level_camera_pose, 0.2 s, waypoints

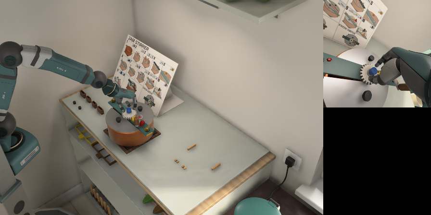R -196 1099 1322, 2 100 0, 96 -2 29, 20, tips 15 23 124, 15 72 126, 6 43 73. Base. Camera 1270, -2 64 77, 100 4 0
R451775581502600500596498529020t500500500i500500500m500500500 B500500500

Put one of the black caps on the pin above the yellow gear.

R451774580502600500596498529019i500501500m499500501
